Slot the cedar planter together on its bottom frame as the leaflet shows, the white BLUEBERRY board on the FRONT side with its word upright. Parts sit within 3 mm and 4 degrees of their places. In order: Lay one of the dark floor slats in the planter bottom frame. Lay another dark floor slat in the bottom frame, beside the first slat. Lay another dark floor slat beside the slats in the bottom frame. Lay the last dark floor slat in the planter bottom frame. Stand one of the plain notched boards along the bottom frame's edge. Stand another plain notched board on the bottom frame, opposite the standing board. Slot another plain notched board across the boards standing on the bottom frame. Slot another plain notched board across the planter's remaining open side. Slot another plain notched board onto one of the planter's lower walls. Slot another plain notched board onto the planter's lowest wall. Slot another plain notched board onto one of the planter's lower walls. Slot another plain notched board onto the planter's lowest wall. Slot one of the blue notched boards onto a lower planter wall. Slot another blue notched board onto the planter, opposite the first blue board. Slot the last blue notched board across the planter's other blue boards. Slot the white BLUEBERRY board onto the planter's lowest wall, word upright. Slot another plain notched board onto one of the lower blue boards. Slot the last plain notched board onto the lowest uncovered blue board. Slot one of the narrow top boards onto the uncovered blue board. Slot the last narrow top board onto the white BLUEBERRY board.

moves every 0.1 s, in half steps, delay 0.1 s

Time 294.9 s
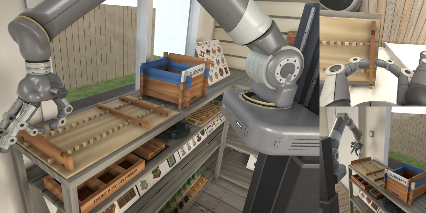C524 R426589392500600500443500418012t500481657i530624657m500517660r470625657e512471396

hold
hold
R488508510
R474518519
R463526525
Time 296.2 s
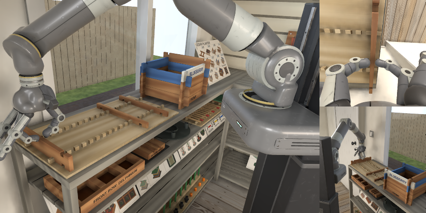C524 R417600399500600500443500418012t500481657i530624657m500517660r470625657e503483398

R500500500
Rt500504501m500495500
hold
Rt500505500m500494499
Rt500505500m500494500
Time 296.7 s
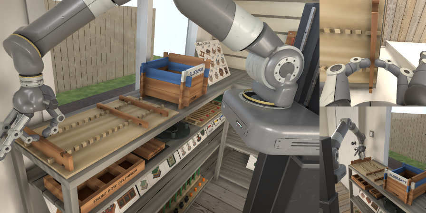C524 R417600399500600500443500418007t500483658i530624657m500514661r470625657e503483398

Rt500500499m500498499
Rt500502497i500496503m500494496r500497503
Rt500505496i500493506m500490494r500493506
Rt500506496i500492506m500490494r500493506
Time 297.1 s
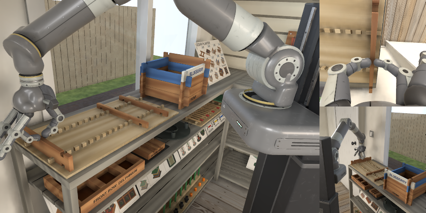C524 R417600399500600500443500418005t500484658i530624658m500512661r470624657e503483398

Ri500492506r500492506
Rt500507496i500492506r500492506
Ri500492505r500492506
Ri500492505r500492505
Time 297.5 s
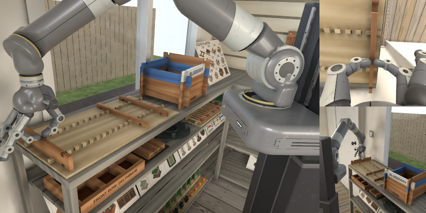C524 R417600399500600500443500418005t500483658i530614665m500512661r470615665e503483398

Ri500492505r500492505
R500496500i500492504m500489494r500493505
R500478500i500492504r500492505
R502458502i500493504r500495503
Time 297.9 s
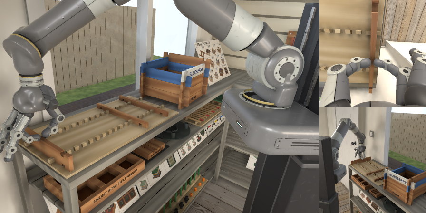C524 R417600399500600500443500418005t500483658i530604671m500512661r470606671e503483398

R510442512r500501499
R521436528i500496503r500501499
R540436557i500496502r500499500
R556440578
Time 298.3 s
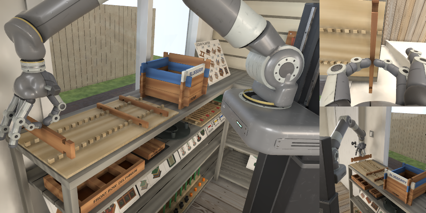C524 R419588401500600500443500418005t500483658i530598675m500512661r470603673e508475400

R565446588500498500500r500497501
R568452593r500497501
R569458595r500496502
R569460597500498498500r500496502
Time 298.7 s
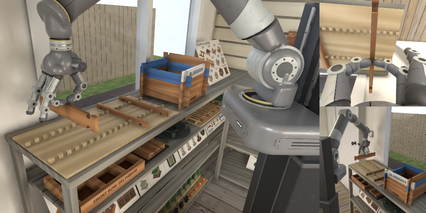C524 R432576420499600500444499417005t500483658i530595676m500512661r470599675e520461408

R569464597
R569466597
R571468597501498496500
R571468597
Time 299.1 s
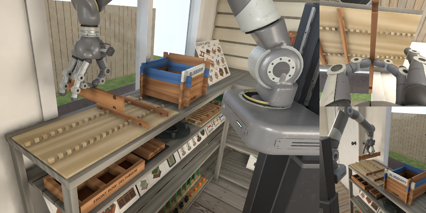C524 R448568442499600500445499417005t500483658i530595676m500512661r470595676e532452416

R569470597
R570470599500498498500
R573472598
R571472597
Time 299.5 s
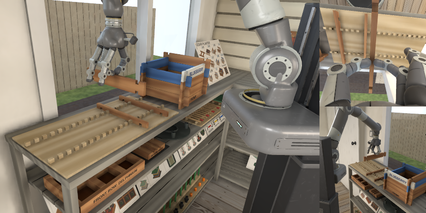C524 R464561463500600500446500416005t500483658i530595676m500512661r470595676e542447422

R571474597
R570474599502498500500
R570476599
R571476597500498498500
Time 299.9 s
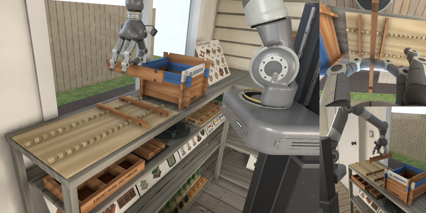C524 R480555485499600500447500415005t500483658i530595676m500512661r470595676e549445428

R571478597
R570480599
R569482595
R564484590502498500500
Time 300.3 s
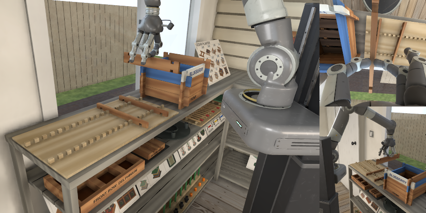C524 R496550507500600500448500414005t500483658i530595676m500512661r470595676e553445434

R556488578e496512530
R547494564
R534502545
R524506533
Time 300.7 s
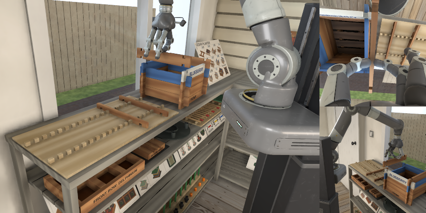C524 R509548525500600500449500414005t500483658i530595676m500512661r470595676e553448441

R513514519
R503520505
R500514498
hold
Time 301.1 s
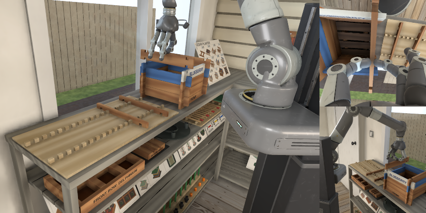C524 R512551529500600500449500414005t500483658i530595676m500512661r470595676e552449445

R500498500
hold
hold
hold
hold
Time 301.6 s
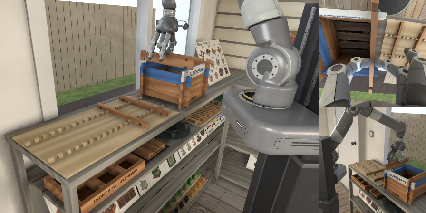C524 R512551529500600501449500414005t500483658i530595676m500512661r470595676e552449444

R498504498
R498508498500502500500
R498510498
R500510498
R500510498
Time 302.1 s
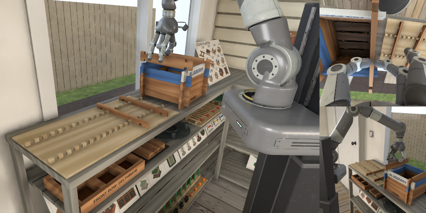C524 R512553529500600501448500414005t500483658i530595676m500512661r470595676e552450445

R500510500
R500512500
R500512500
R500510500
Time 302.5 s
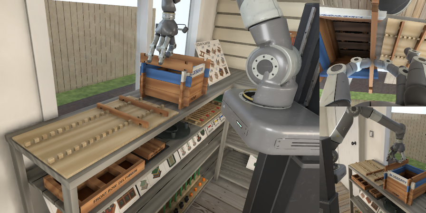C524 R512555529500600501448500414005t500483658i530595676m500512661r470595676e551450445

R500510498
R500510498
R498510500
R500510500
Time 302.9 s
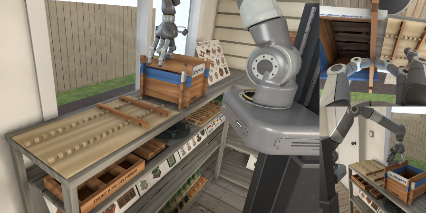C524 R512558529500600501448500414005t500483658i530595676m500512661r470595676e551451446

R500510500
hold
hold
hold
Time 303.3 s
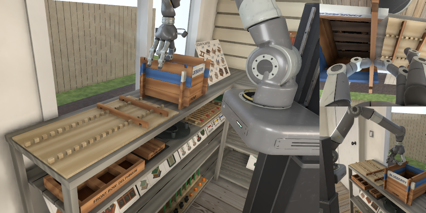C524 R512560529500600501448500414005t500483659i530595676m500512661r470595676e550451446

Rt500503498m500495497
Rt500500501m500499500
Rt500498500m500502500
Rt500497500m500503500
Rt500496500i500502499m500505500r500502499
Rt500499500i500515492r500515492
Ri500517491r500520488
Rt500501499i500517490m500501499r500520487
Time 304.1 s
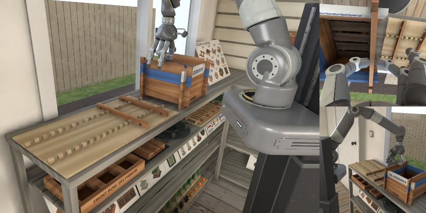C524 R512560529500600501448500414012t500480658i530602673m500516661r470603673e550451446

R500492500i500515489r500515489
R500478500i500513490r500511492
R504468491i500510492r500507494
R507466477
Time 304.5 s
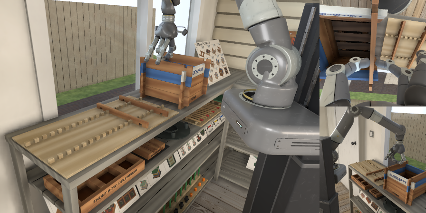C524 R512557529500600501448500414012t500481658i530621660m500517660r470622659e551450446

R511470451498502500500r500502498
R517476422
R513492403498502500500i500501499
R506516395
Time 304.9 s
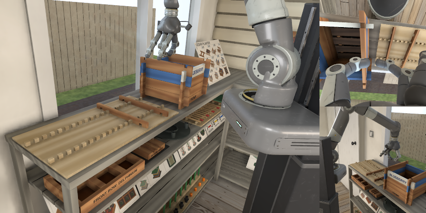C524 R514551515499600500447500415012t500481658i530624657m500517660r470624657e557445437

R492546405496504499500
R479572419
R469590437496504501500
R464598456
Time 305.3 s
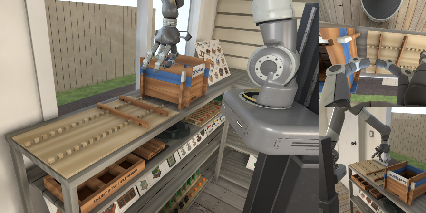C524 R512563495499600499445499416012t500481658i530625657m500517660r470624657e562441428

R462598474498504502500
R464592487
R471580494
R478564500499500504500
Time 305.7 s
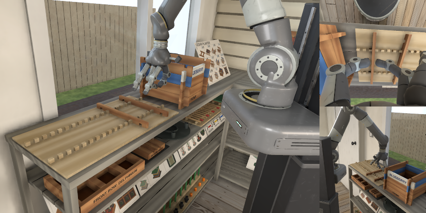C524 R504584490499600497443497418012t500481658i530625657m500517660r470624657e550446434

R485550503
R493536505
R498520502
R500506500
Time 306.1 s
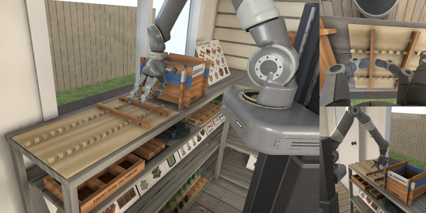C524 R501594490498600496443496418012t500481658i530625657m500517660r470624657e543452440

hold
hold
hold
hold
R483508513
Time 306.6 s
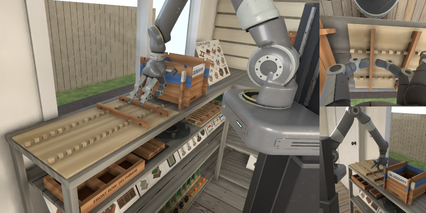C524 R501595490498600497443496418012t500481658i530625657m500517660r470624657e543452440

R464518526
R450524535
R448526537
R455528530
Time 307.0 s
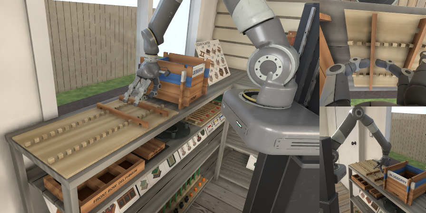C524 R493599496498600496443496418012t500481658i530625657m500517660r470624657e537457444

R467532522
R483528513
R495522505e483516503
R500510500502500500500e491508496
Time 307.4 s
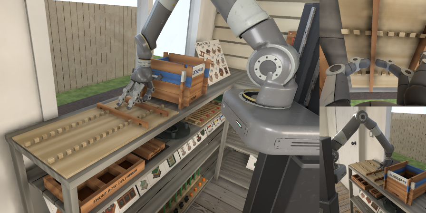C524 R487605501498600496443496418012t500481658i530625657m500517660r470624657e531464449

R498502498
hold
hold
R500500500t500505500m500495500
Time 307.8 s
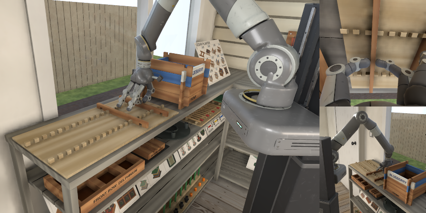C524 R487606501498600497443497418012t500481658i530625657m500517660r470624657e530465449

hold
hold
Rt500504500m500495500
Rt500500499i500499501m500497498r500499501
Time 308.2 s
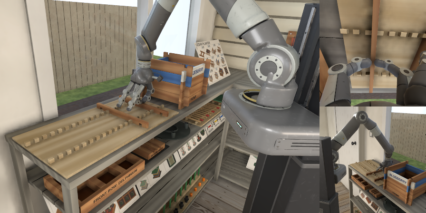C524 R487606501498600497443497418006t500485658i530625657m500514661r470624657e530465449

Rt500502498i500495504m500493496r500495505
Rt500504496i500493506m500490493r500493506
Ri500492506r500493506
Rt500506497i500492506m500490495r500492506
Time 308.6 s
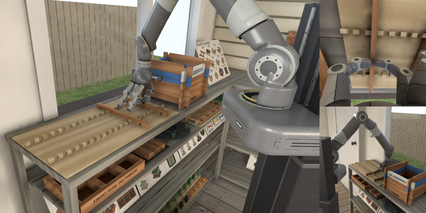C524 R487606501498600497443497418006t500484658i530620661m500513660r470619662e530465449

Ri500492506r500492506
Ri500492505r500492506
Ri500492505r500492505
Ri500492505r500492505
